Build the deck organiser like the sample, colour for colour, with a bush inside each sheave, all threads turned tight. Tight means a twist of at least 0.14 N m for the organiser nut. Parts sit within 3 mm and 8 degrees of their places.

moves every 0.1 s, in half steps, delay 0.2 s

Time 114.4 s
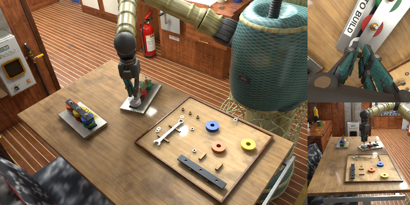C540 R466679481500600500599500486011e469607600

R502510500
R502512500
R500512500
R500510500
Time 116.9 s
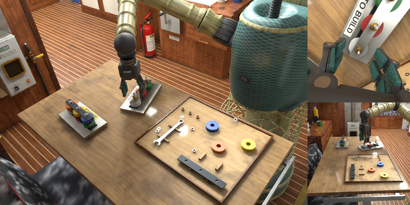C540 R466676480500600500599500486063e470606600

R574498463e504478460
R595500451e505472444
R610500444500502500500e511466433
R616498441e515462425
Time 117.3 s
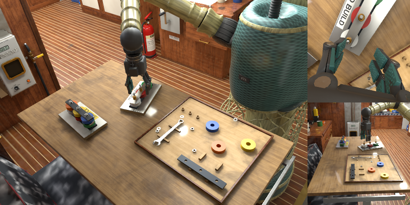C540 R478673474500600500599500486063e471600591

R618500441e518462419
R616500443e522462416
R616500441e525464412
R616502441498502500500e531464409
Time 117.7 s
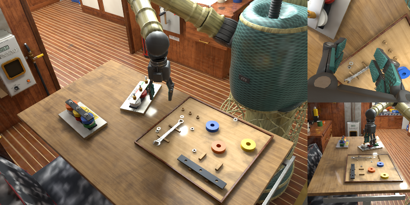C540 R503673462499600501599501485063e475592574

R616514441e534470403
R616528443e534478397
R606548446e532490397
R589566454e528502402
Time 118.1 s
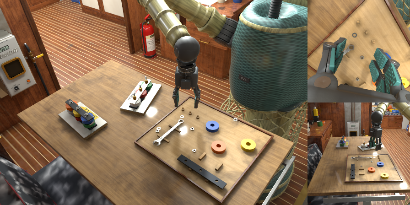C540 R528675449499600500599501484063e483585552

R563558468e519508426
R540538480498502498500
R519520492
hold
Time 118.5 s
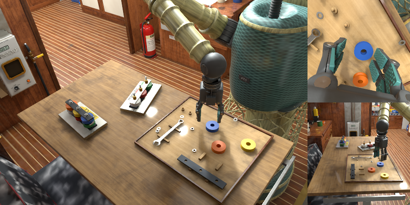C540 R545687441499600501599501484063e488585535

hold
hold
R500506498
R500514496
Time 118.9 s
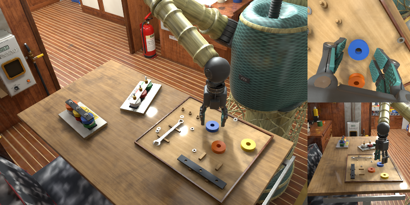C540 R547688440500600500599500484063e488585535

R500526498
R500532500
R502528500e493514487
R502520500
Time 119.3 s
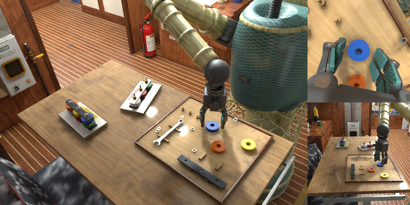C540 R547692440500600500599500484063e488586532

R500510500
hold
hold
R500500500500500500479
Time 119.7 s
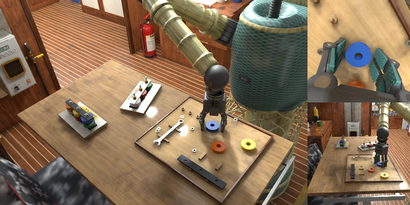C540 R547696440500600500599500484063e487588531

hold
hold
hold
hold
